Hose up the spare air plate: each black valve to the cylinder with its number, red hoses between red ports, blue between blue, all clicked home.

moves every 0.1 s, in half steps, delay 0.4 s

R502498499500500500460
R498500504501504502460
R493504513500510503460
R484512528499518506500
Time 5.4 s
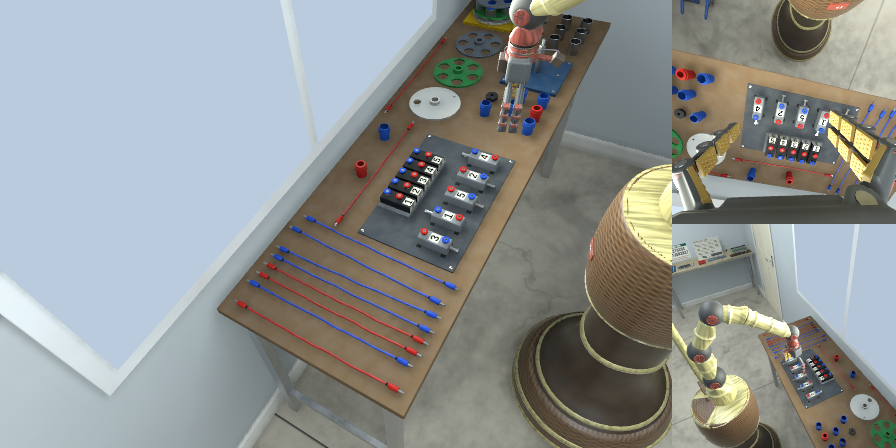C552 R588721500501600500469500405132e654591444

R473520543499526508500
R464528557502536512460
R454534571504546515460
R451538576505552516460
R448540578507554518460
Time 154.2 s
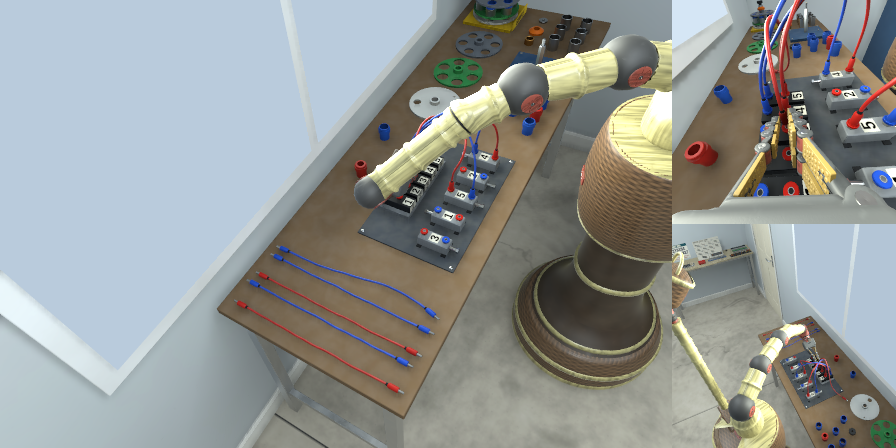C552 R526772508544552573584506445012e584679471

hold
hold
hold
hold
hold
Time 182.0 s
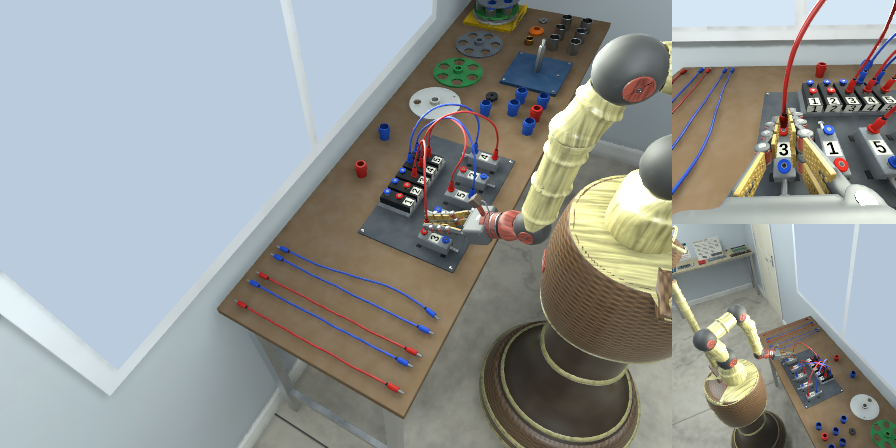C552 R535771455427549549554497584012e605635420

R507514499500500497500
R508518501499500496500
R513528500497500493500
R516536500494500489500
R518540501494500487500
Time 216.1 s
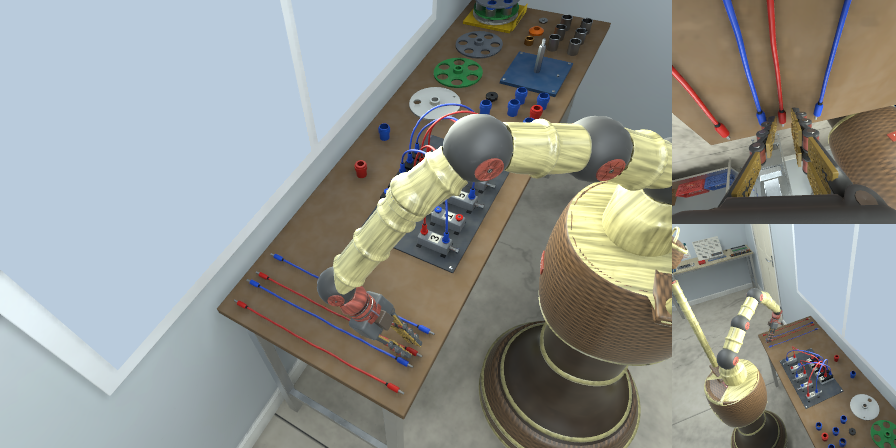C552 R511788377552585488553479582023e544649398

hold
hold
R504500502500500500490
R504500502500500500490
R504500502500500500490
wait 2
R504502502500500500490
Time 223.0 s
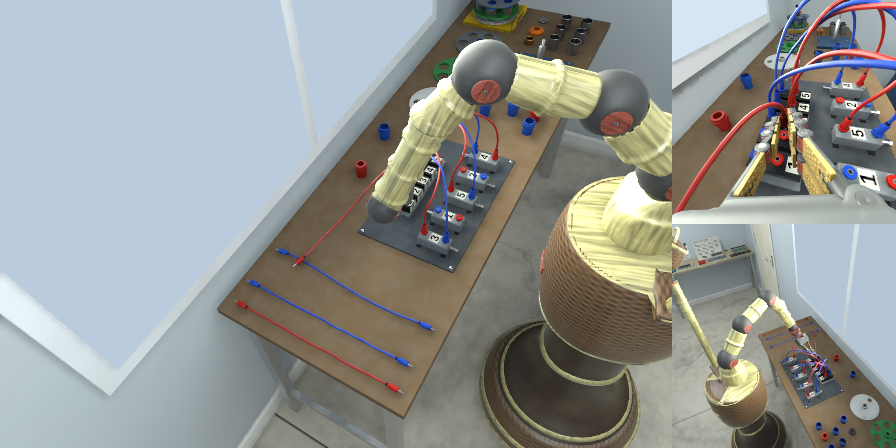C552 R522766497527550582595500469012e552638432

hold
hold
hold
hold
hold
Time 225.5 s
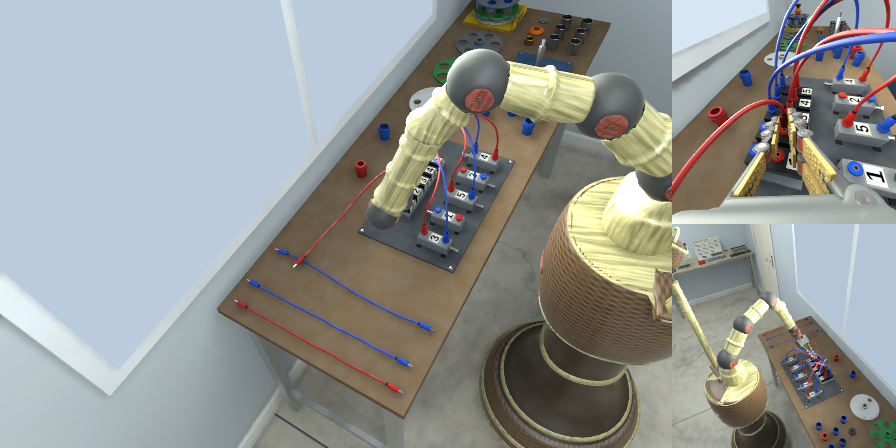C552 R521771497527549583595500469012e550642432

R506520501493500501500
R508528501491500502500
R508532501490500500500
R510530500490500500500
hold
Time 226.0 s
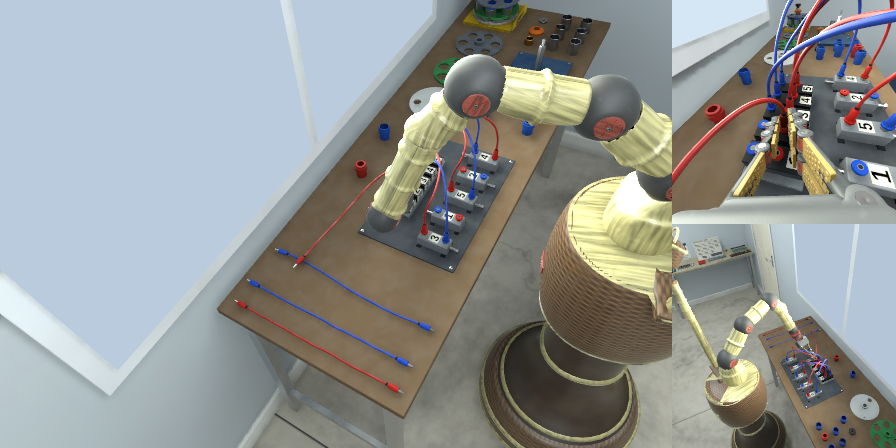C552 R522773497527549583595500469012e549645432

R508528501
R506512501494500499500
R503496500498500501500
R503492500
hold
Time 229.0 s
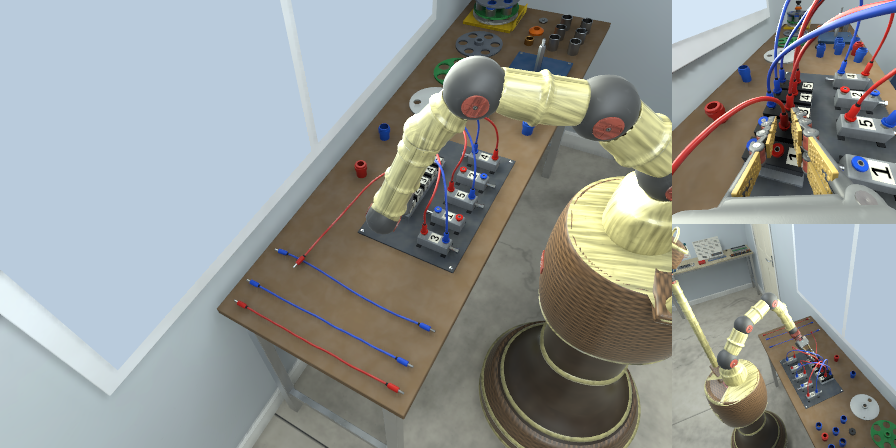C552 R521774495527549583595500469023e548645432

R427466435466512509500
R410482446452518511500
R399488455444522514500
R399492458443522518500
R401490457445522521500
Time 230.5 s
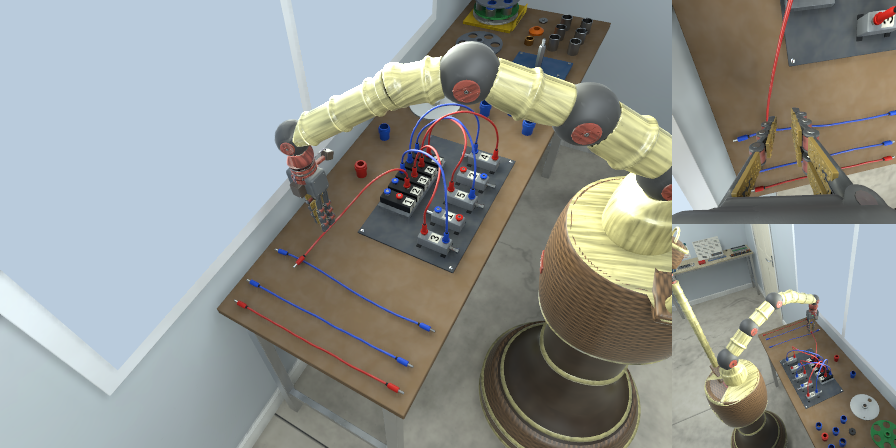C552 R458761456505599485575486435023e547646442

R483538495
R500534503497502505500
R503522503
hold
R504500502
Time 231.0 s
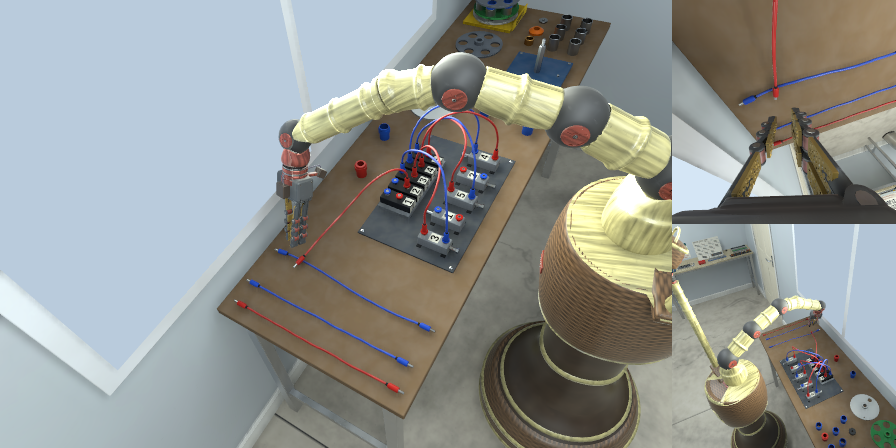C552 R443767450483591462567482428023e545653448

hold
hold
hold
hold
R506506501505500496500
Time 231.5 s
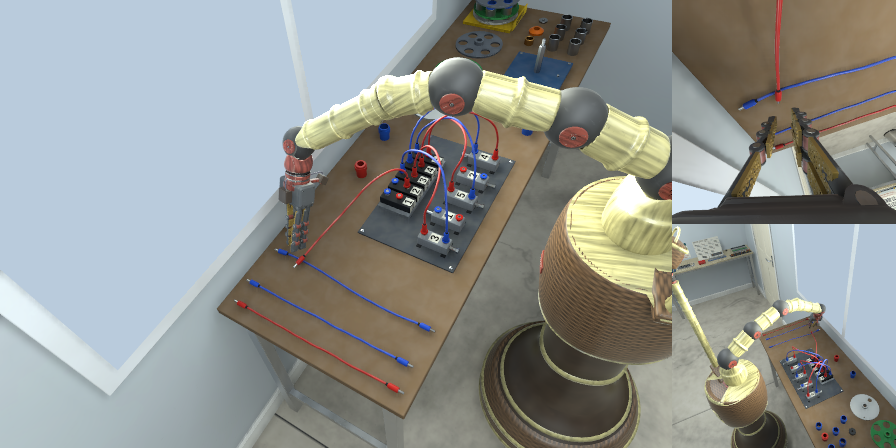C552 R442771450481590462567483427023e544657448

R506518501511500494500
R506534498518500488500
R506542498524500486500
R505544496521498488500
R506540498515500493500
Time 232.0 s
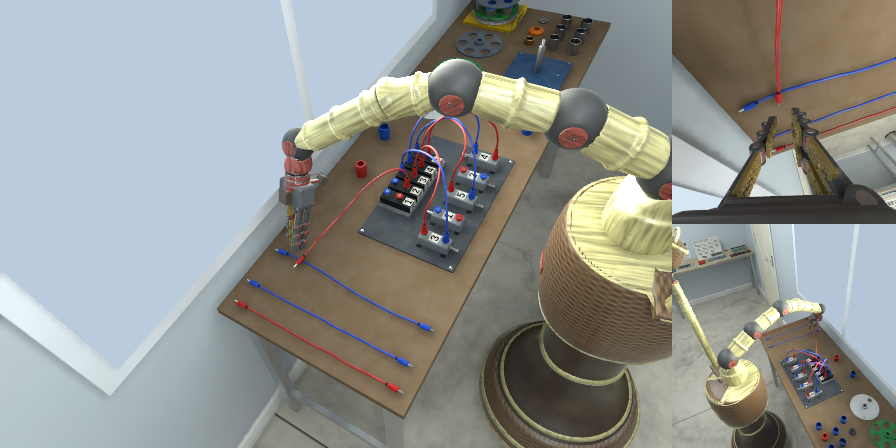C552 R443773450483592464566483427023e544657448

R506532501507500497500
R505524503
R504516502
R503508500
R503500500
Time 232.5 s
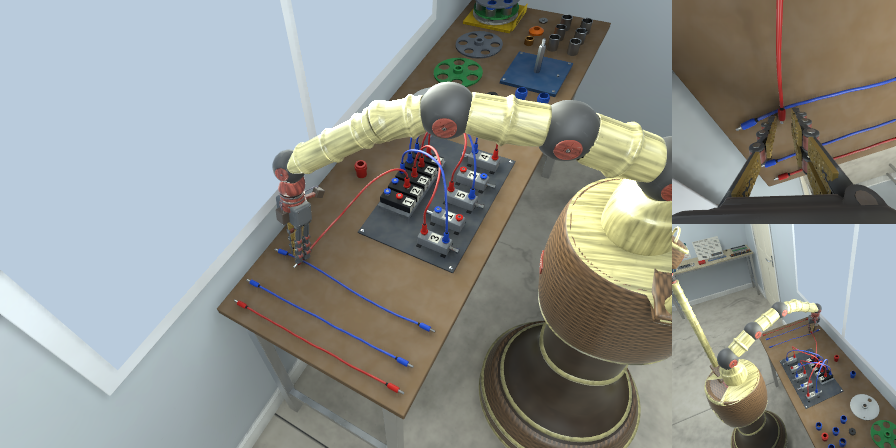C552 R443784449493597479565489425023e540665442

hold
hold
hold
hold
R503496500
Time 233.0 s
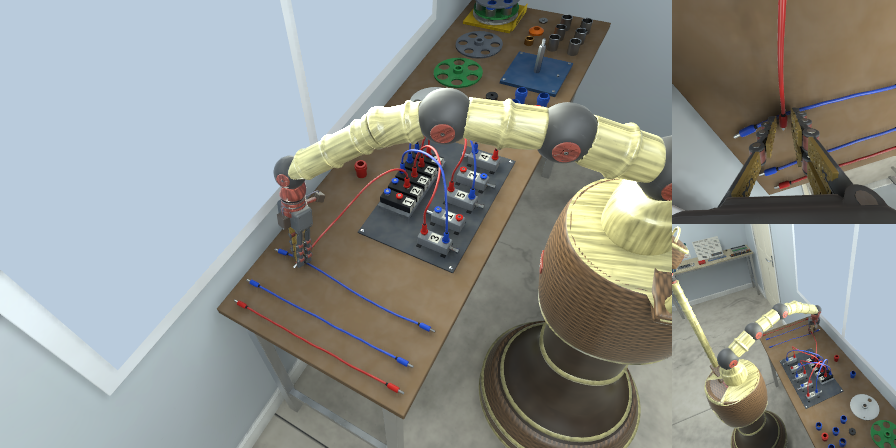C552 R443788449493598479565489425023e539668442

hold
hold
R504494499
hold
hold
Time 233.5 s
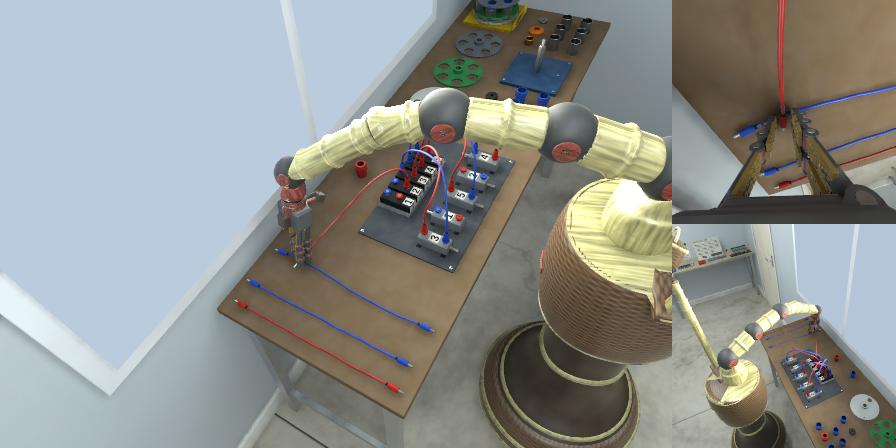C552 R443788449493598479565489425023e539668442

hold
hold
R503496500500500500477
hold
hold
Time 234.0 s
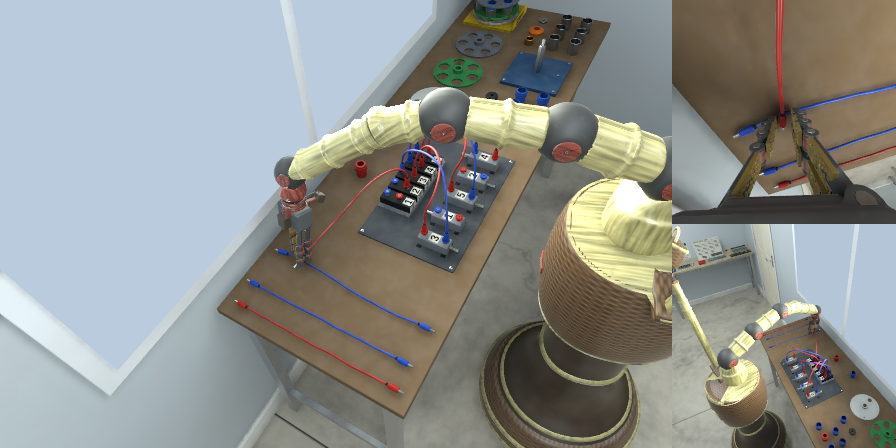C552 R443788449493598479565489425023e539668442

R504496502
hold
hold
hold
hold
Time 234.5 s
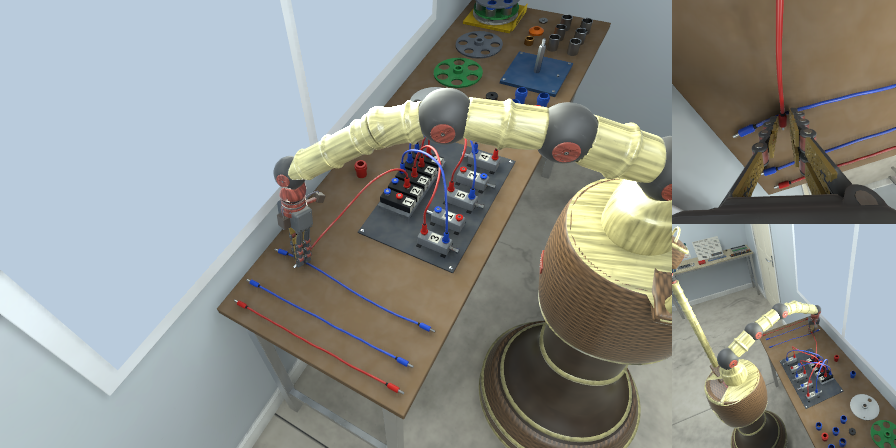C552 R443788449493598479565489425014e539668442

hold
hold
R503494500
R503486500
R504476502
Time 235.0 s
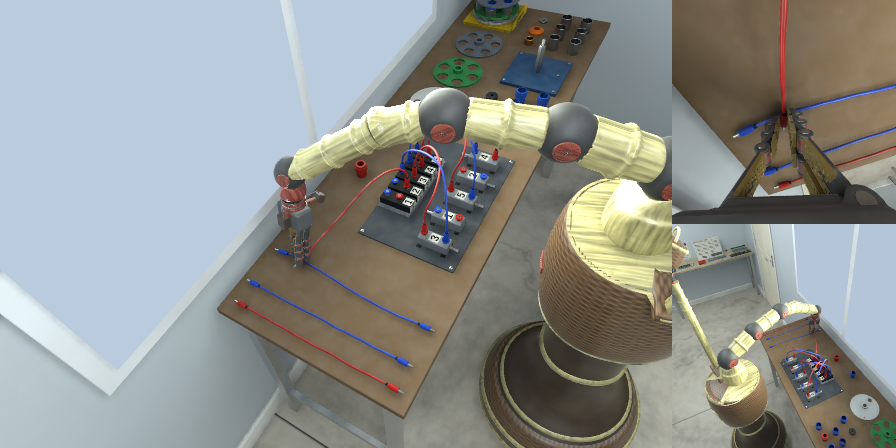C552 R443788449493598479565489425012e539668442

R505460503500502500500
R509444508502504499500
R520424525502510499500
R531410542502516499500
R545402562502524496500
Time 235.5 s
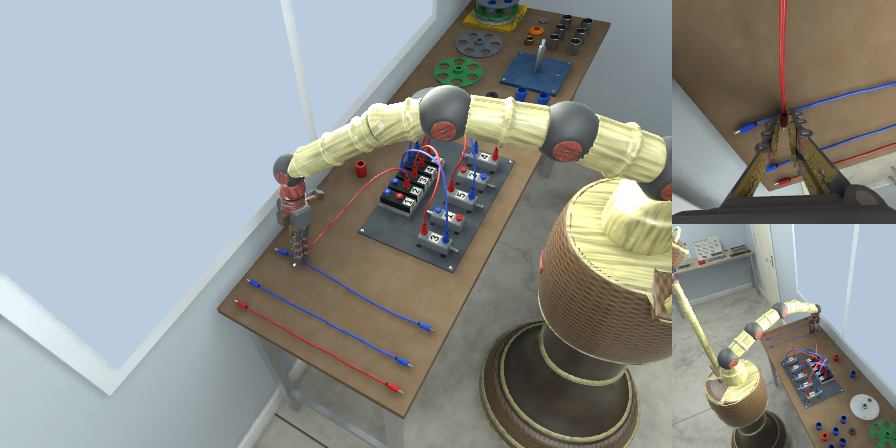C552 R443785449493598479565489425012e539667442

R552402571503528495500
R554404577503532495500
R554404577502532493500
R556404578502532493500
R556404578502532493500
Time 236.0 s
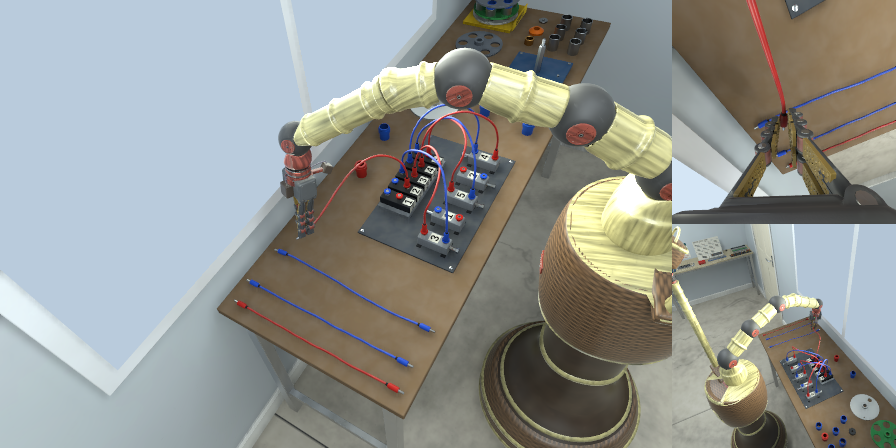C552 R450764459491598482553490416012e546649444

R556404578502532493500
R554404580502532493500
R554404580502534493500
R554406580502534493500
R558410582501540492500
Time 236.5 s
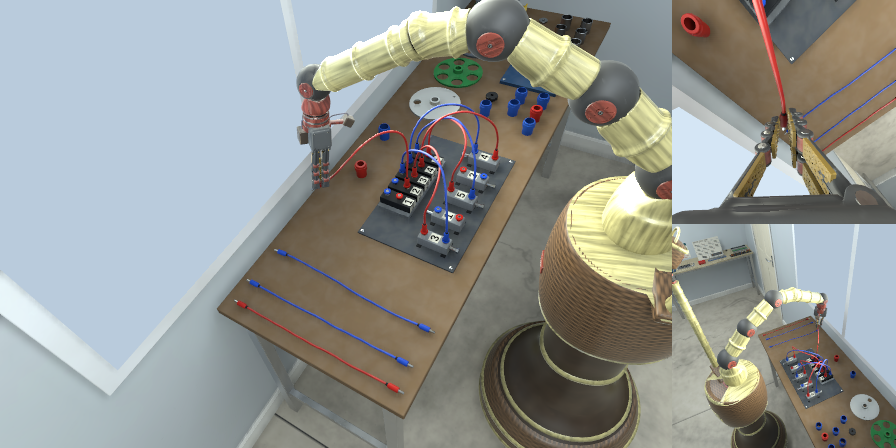C552 R464740479491599487526490404012e560629451

R561418585500548490500
R561430585500554487500
R560446580499558486500
R555466571497560487500
R552478564496560485500
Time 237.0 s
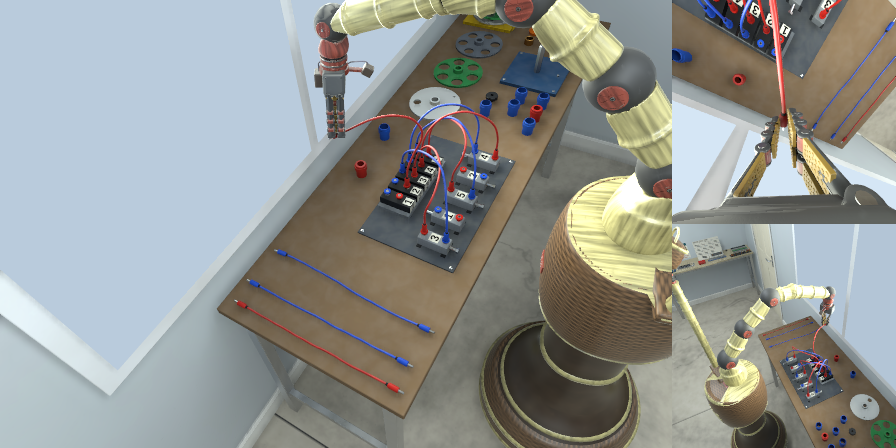C552 R479716500493599491493491401012e572618456

R548486559494560487500
R547492555493560488500
R547498549491560489500
R549500545491558489500
R551500538490558490500
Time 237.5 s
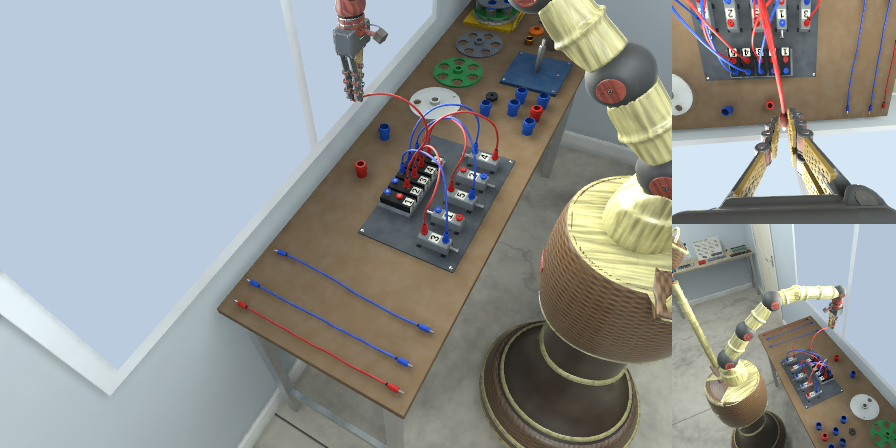C552 R494705520500600490442492419012e578617464

R554500531489560493500
R559500522489560493500
R563500514489558496500
R567502503489558496500
R570502495489560499500
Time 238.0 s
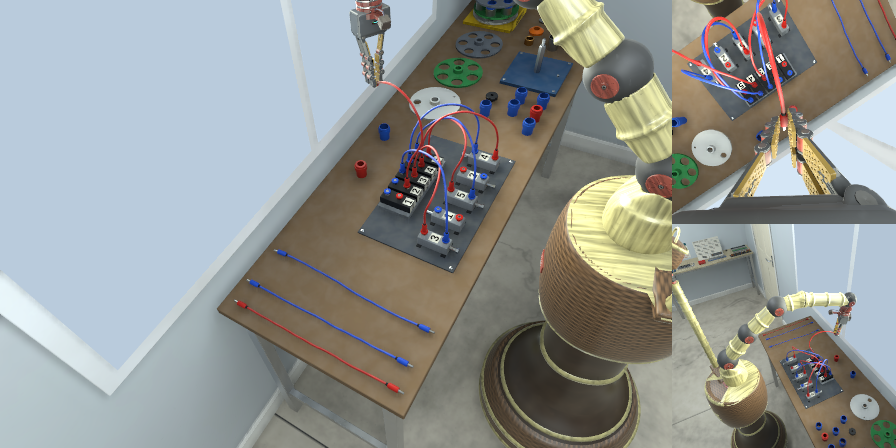C552 R506706533501598481408493462012e582620474

R576504485490560500500
R573502479492556499500
R547500482494536499500
hold
hold
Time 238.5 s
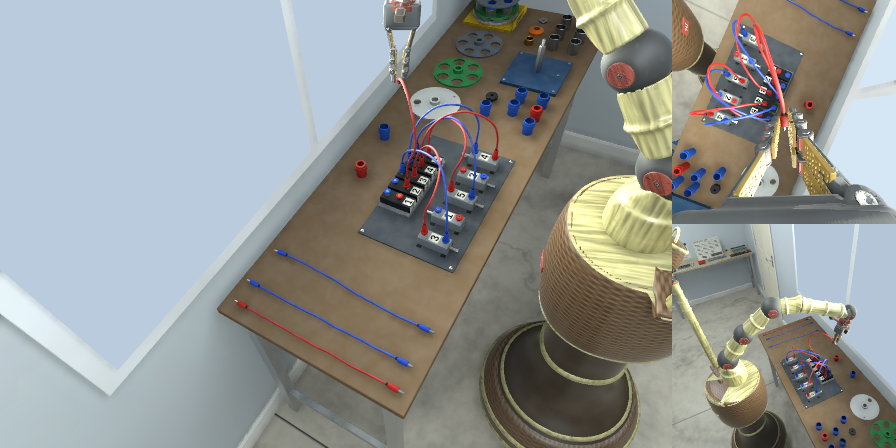C552 R523708535490596473402495517012e594613476

hold
hold
hold
R508492494
R507494492
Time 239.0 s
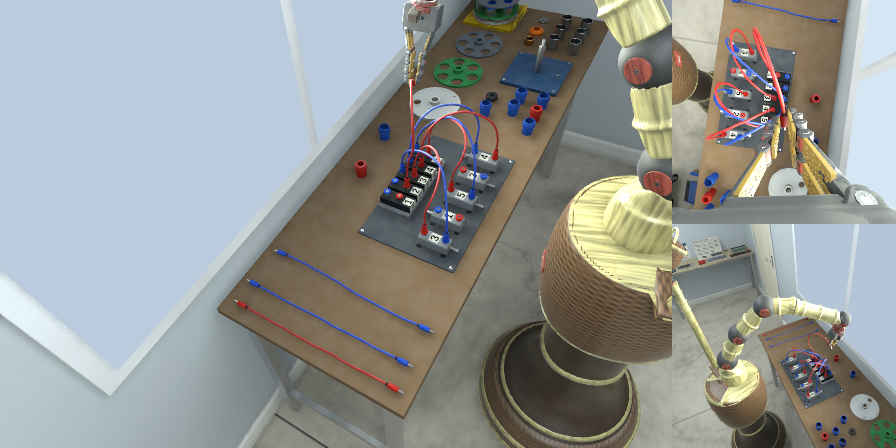C552 R531708533484595472408496538012e602607473

hold
hold
hold
hold
R502494496
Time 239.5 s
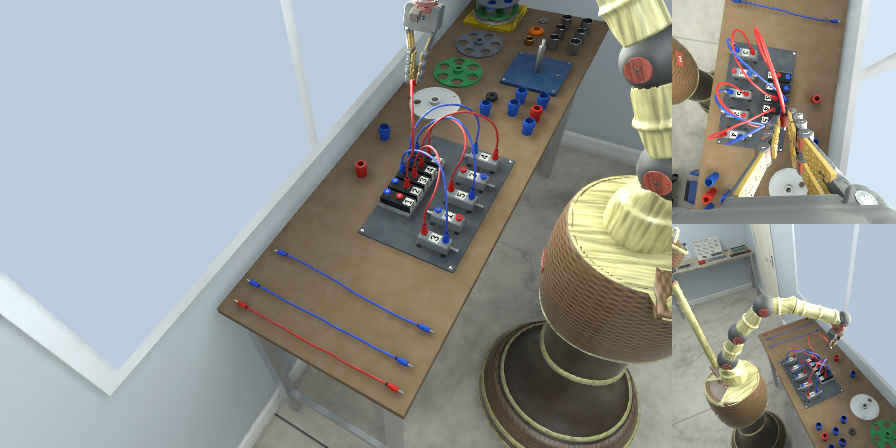C552 R532708532484595472408496538012e603606472

R509496492500506500500
R539500481496528501500
R570504469493548503500
R587504461493558503500
R587504458493560503500
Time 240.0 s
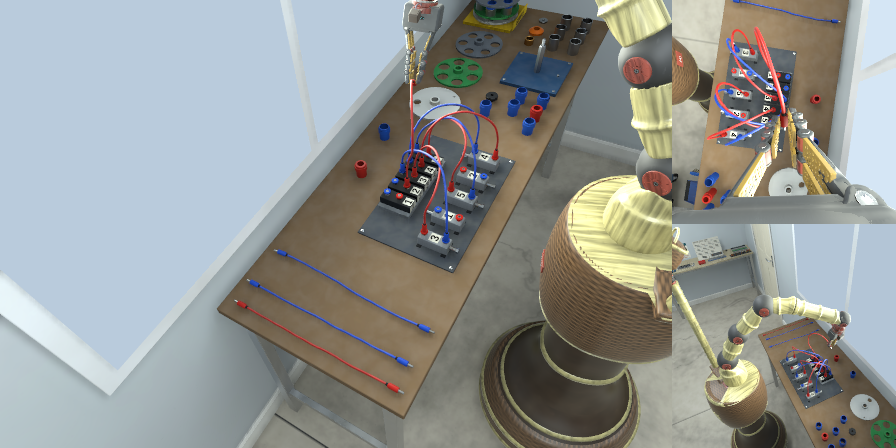C552 R531708532484595472408496538012e603606472

R583506459493562503500
R579508461493560503500
R578508460494560505500
R578508460495560507500
R581506457495560507500
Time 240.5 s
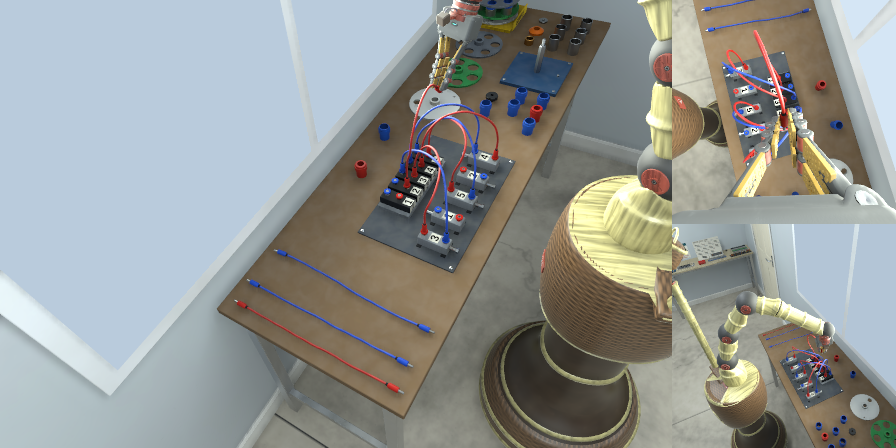C552 R550710524469592478435496576012e617596462

R580506456495558507500
R578506457498558507500
R577510458498560507500
R574516458498560510500
R568528460500554513500
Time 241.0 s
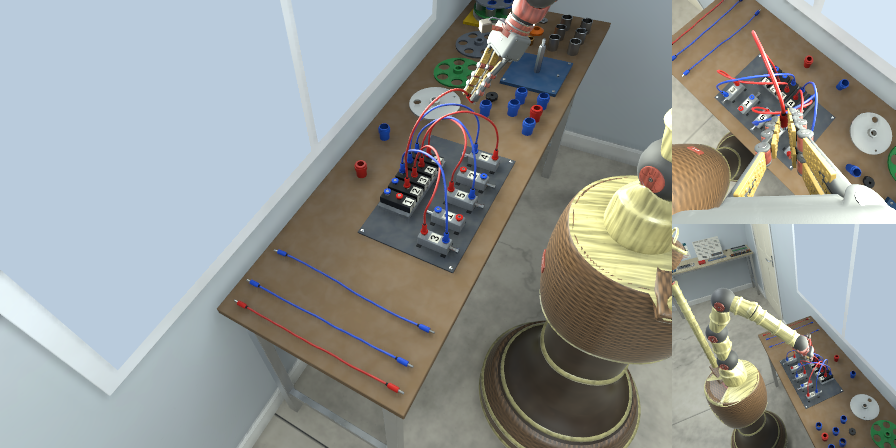C552 R571713513455589495485498599012e633587443

R552548468505540516500e512506470
R535564480508528519500
R521578491509518521500
R510586500510510522500
R501590504513504523500
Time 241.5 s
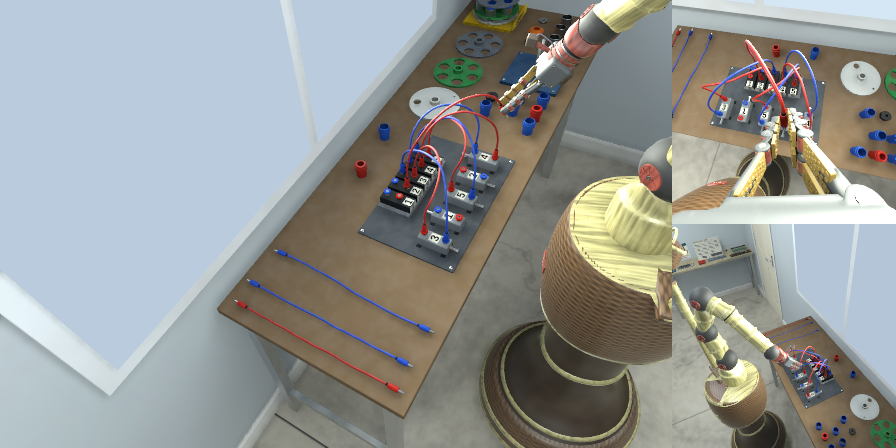C552 R590720501448582522539500592012e644585419

R488586510513502523500
R474580516514500520500
R465570520511500517500e483576591
R461558521510500515500
R456548522507500512500
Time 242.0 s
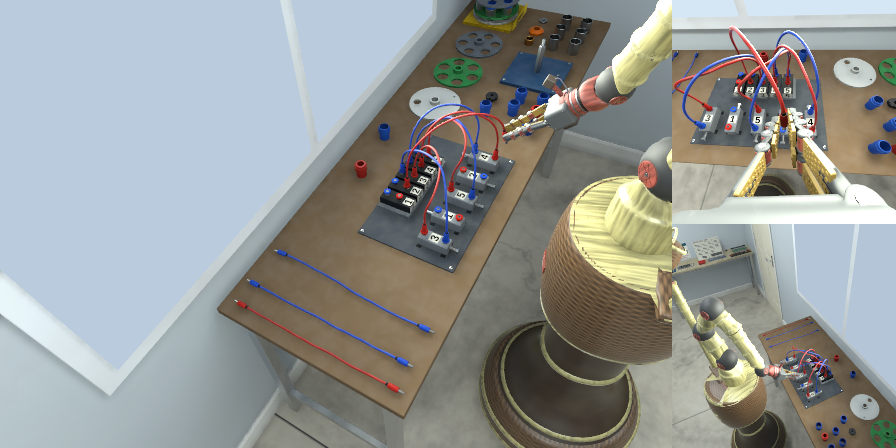C552 R591743501435568534547501588012e643601435

R454538522507500512500
R455536521506500511500
R457532520506500511500
R463526517505500509500
R470520514503500507500
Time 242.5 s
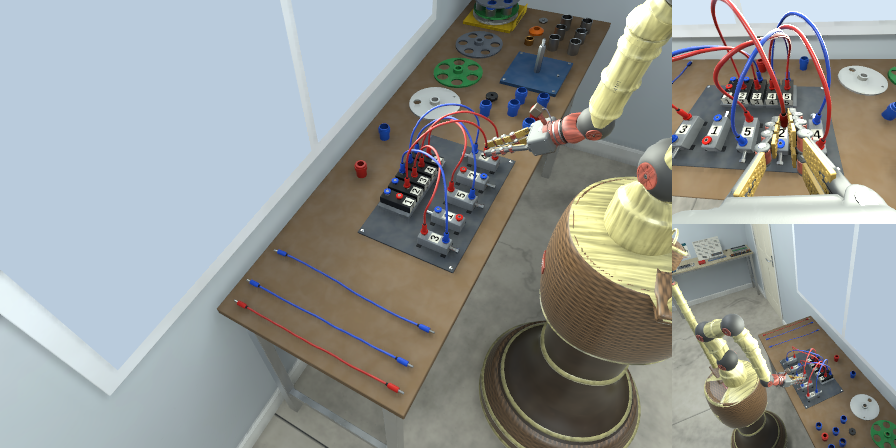C552 R582759506428558538547500588012e639617451

R479512509
R485506504
R493500501501500502500
hold
hold
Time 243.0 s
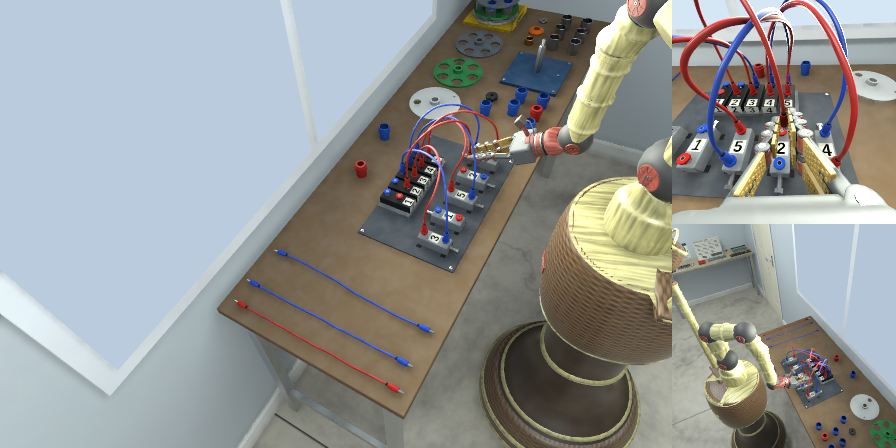C552 R573767511424551540547500588012e632629461

hold
hold
hold
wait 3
R499498498
R497498500
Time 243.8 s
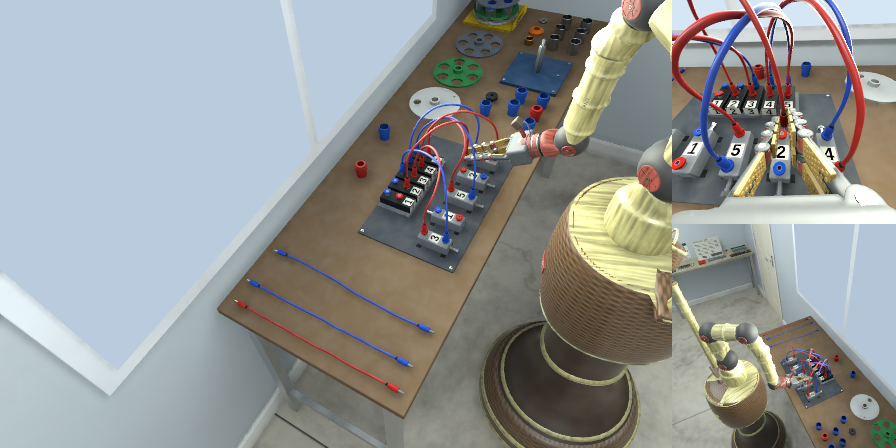C552 R572768512424550541547500588012e631631463

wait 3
R502502496
R501508492501500502500
R502510490
R502510490500500503500
R501508494
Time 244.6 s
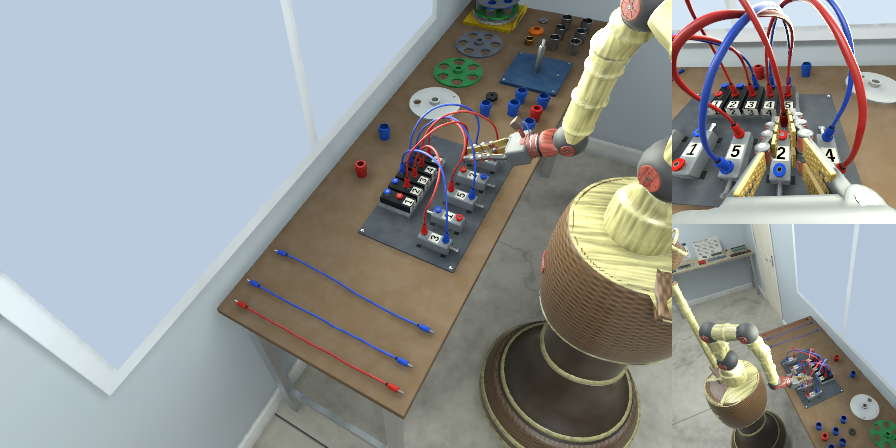C552 R571768512424550541547500588012e631631463

R497508497
R496506501
R496506501
R499508498
R502512496
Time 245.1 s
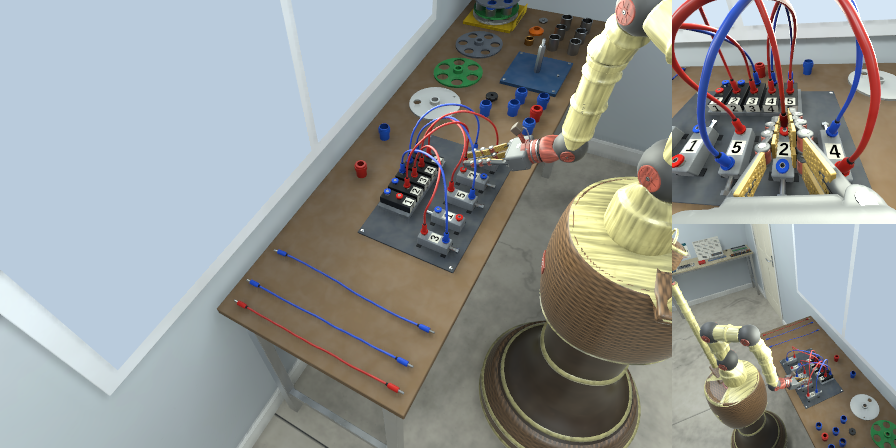C552 R571772510423549540547501588012e630635465

R503516495500500497500
R502520493498500494500
R502526490495500494500
R506534488492500491500
R506538485491500489500
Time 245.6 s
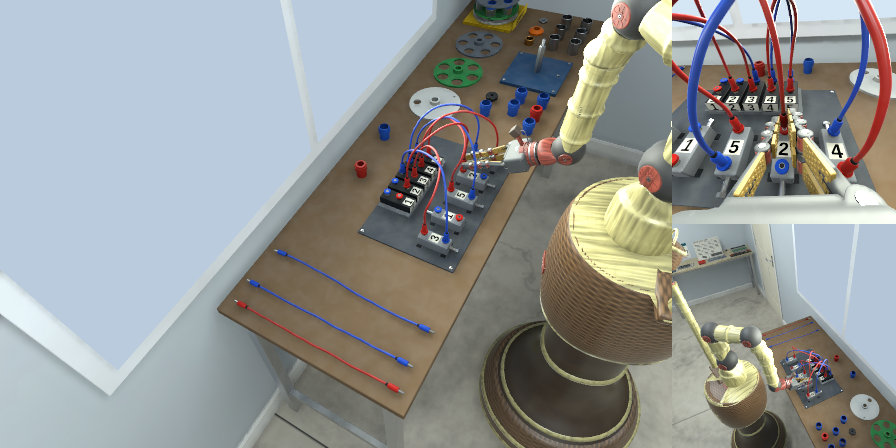C552 R570774511423548541547501588012e629637466

R505538483
hold
R503534485
R503524487494498489500
R501514492495498494500
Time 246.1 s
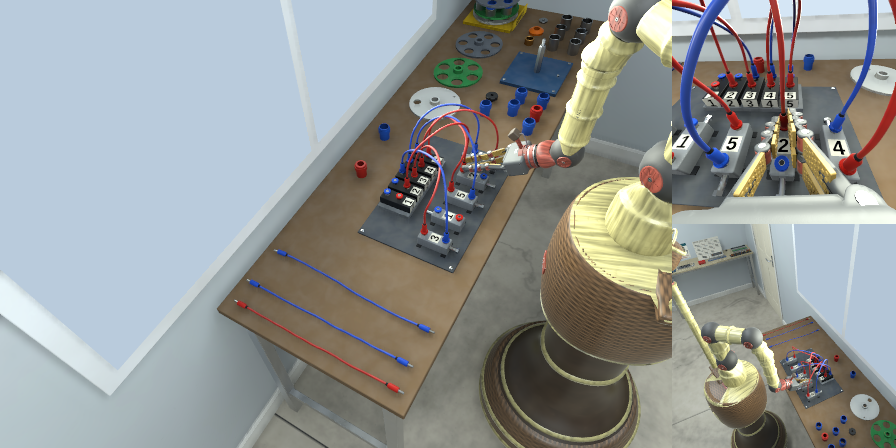C552 R570777511423549541547500588012e628639468

R501504494497500497500
R500494497499500498500
R500492500500500500500
hold
hold
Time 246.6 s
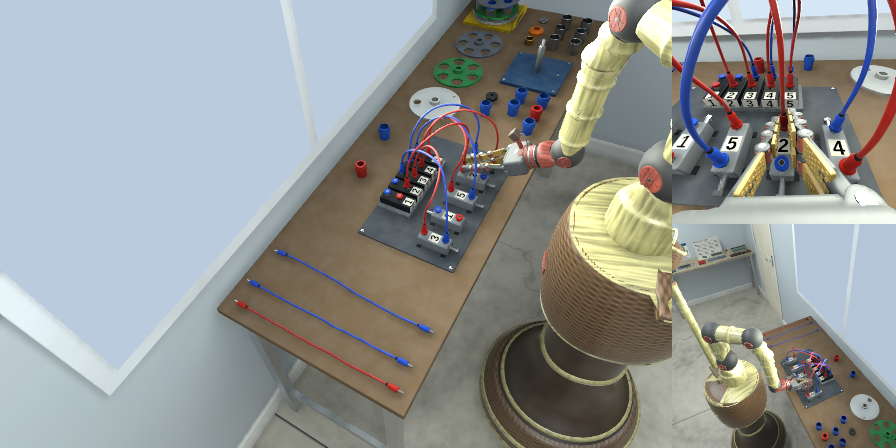C552 R570777511423549541547501588012e629640468

R500496497501500502511
R500500497
hold
hold
hold
R503496497
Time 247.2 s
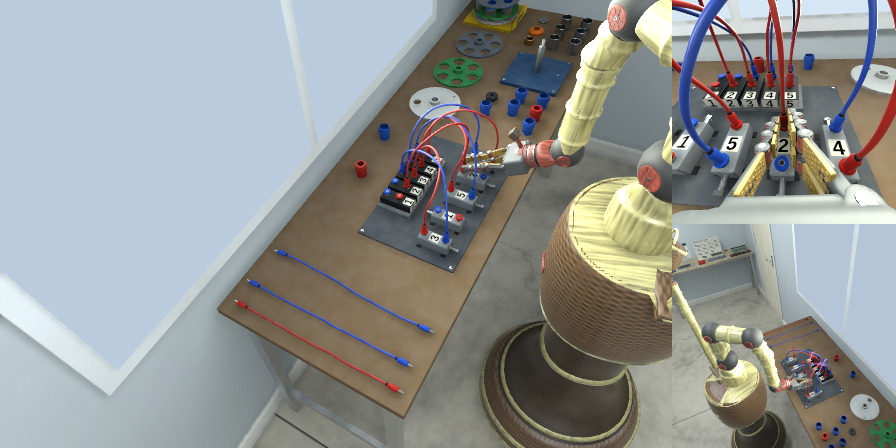C552 R570777511423550540547501588012e629639467

R511486494
R520476489
R532468482
R543462473500498500500
R547448459500494497500
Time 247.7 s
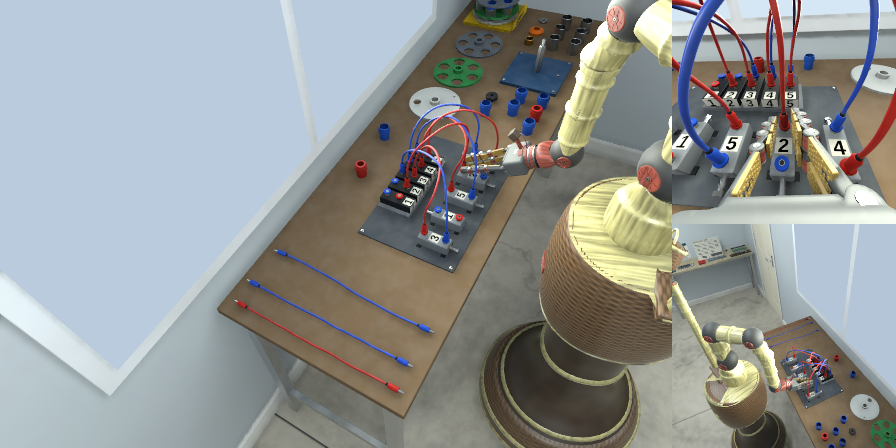C552 R570777511423549540547501588023e629640468

R540436442498486494500
R510430423497474487500
R478430410496464483500
R460430403496458480500
R456430402497456477500
